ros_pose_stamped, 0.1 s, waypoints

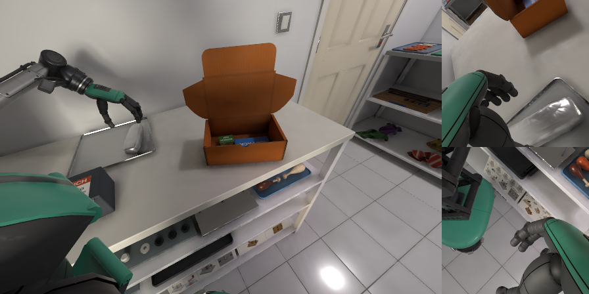R 348 -292 895, -36 -30 -88, 20 90 -39, 60, tips 15 9 124, 24 85 125, 6 85 125, -9 41 66, -22 39 59. L 373 610 1000, 0 -2 -100, -72 69 -1, 75, tips 15 -2 125, 21 -92 125, 4 -92 126, -12 -93 121, -28 -94 107. Base. Head 32 33. Camera 145 47 1274, 62 44 -65, 52 -85 -8
right_pose: {position: {x: 0.3484, y: -0.2921, z: 0.8953}, orientation: {x: -0.134, y: -0.961, z: 0.178, w: 0.165}}
right_gripper: {position: 0.0601}
right_thumb: {thumb_x: 0.0152, thumb_y: 0.0094, thumb_z: 0.1244}
right_index: {index_x: 0.0235, index_y: 0.0845, index_z: 0.1253}
right_middle: {middle_x: 0.0061, middle_y: 0.0846, middle_z: 0.1253}
right_ring: {ring_x: -0.0095, ring_y: 0.0405, ring_z: 0.0660}
right_little: {little_x: -0.0215, little_y: 0.0393, little_z: 0.0592}
left_pose: {position: {x: 0.3726, y: 0.6101, z: 1.0003}, orientation: {x: 0.391, y: -0.920, z: 0.007, w: 0.004}}
left_gripper: {position: 0.0751}
left_thumb: {thumb_x: 0.0147, thumb_y: -0.0020, thumb_z: 0.1247}
left_index: {index_x: 0.0210, index_y: -0.0917, index_z: 0.1254}
left_middle: {middle_x: 0.0040, middle_y: -0.0923, middle_z: 0.1255}
left_ring: {ring_x: -0.0124, ring_y: -0.0928, ring_z: 0.1212}
left_little: {little_x: -0.0277, little_y: -0.0941, little_z: 0.1074}
base: {forward: 0.0000, left: 0.0000, turn_left: 0.000}
head: {pan: 0.550, tilt: 0.579}

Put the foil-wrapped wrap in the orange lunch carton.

right_pose: {position: {x: 0.3486, y: -0.2926, z: 0.8954}, orientation: {x: -0.135, y: -0.961, z: 0.178, w: 0.163}}
right_gripper: {position: 0.0613}
right_thumb: {thumb_x: 0.0153, thumb_y: 0.0095, thumb_z: 0.1244}
right_index: {index_x: 0.0233, index_y: 0.0852, index_z: 0.1252}
right_middle: {middle_x: 0.0061, middle_y: 0.0850, middle_z: 0.1259}
right_ring: {ring_x: -0.0095, ring_y: 0.0406, ring_z: 0.0662}
right_little: {little_x: -0.0214, little_y: 0.0393, little_z: 0.0593}
left_pose: {position: {x: 0.3723, y: 0.6142, z: 0.9995}, orientation: {x: 0.390, y: -0.921, z: 0.002, w: 0.002}}
left_gripper: {position: 0.0748}
left_thumb: {thumb_x: 0.0149, thumb_y: -0.0017, thumb_z: 0.1247}
left_index: {index_x: 0.0210, index_y: -0.0922, index_z: 0.1254}
left_middle: {middle_x: 0.0040, middle_y: -0.0917, middle_z: 0.1256}
left_ring: {ring_x: -0.0124, ring_y: -0.0926, ring_z: 0.1212}
left_little: {little_x: -0.0285, little_y: -0.0936, little_z: 0.1076}
head: {pan: 0.548, tilt: 0.581}
